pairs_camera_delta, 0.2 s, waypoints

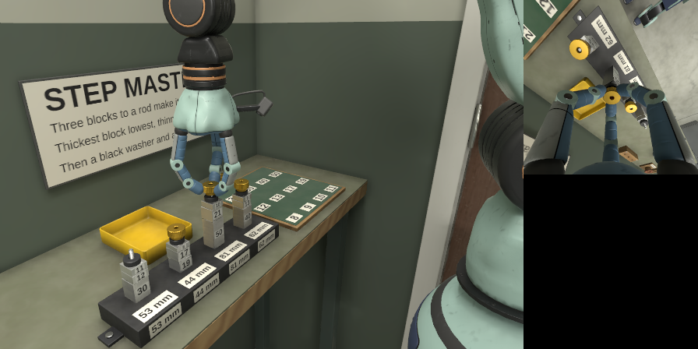R -80 15 564, 0 92 38, -19 38 -91, 19, tips 0 -16 146, 16 9 146, -16 9 146. Base. Camera 354, -1 -92 -38

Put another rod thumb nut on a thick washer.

position x=+1 y=+1 z=+0 rotation rx=+0.2 ry=+26.9 rz=+11.1 grip=-15 thumb thumb_x=+0 thumb_y=+12 thumb_z=-5 index index_x=-17 index_y=-9 index_z=-9 middle middle_x=+14 middle_y=-9 middle_z=-8 | base forward=+0 left=+0 turn_left=+0.0
